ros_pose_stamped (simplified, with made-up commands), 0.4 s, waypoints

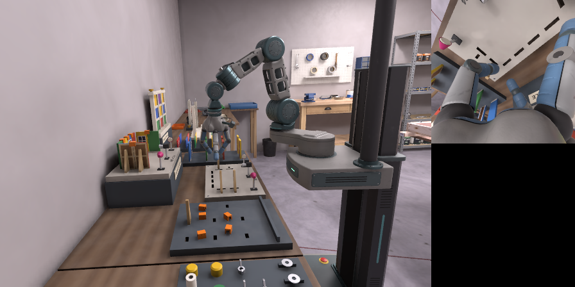R 478 -58 108, 3 -10 -99, 100 7 2, 29, tips 0 -24 157, 123 0 140, 0 24 157, -122 0 140. Base. Camera 421 988 402, 5 -97 -24, -100 -4 -5
pose: {position: {x: 0.4783, y: -0.0579, z: 0.1083}, orientation: {x: 0.682, y: 0.729, z: -0.024, w: 0.044}}
gripper: {position: 0.0286}
thumb: {thumb_x: 0.0000, thumb_y: -0.0239, thumb_z: 0.1574}
index: {index_x: 0.1226, index_y: 0.0000, index_z: 0.1395}
middle: {middle_x: 0.0000, middle_y: 0.0238, middle_z: 0.1575}
ring: {ring_x: -0.1217, ring_y: 0.0000, ring_z: 0.1403}
base: {forward: 0.0000, left: 0.0000, turn_left: 0.000}

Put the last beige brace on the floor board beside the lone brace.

pose: {position: {x: 0.5023, y: 0.0932, z: 0.1131}, orientation: {x: 0.684, y: 0.729, z: -0.013, w: 0.026}}
gripper: {position: 0.0284}
thumb: {thumb_x: 0.0000, thumb_y: -0.0245, thumb_z: 0.1567}
index: {index_x: 0.1233, index_y: 0.0000, index_z: 0.1385}
middle: {middle_x: 0.0000, middle_y: 0.0239, middle_z: 0.1569}
ring: {ring_x: -0.1236, ring_y: 0.0000, ring_z: 0.1383}
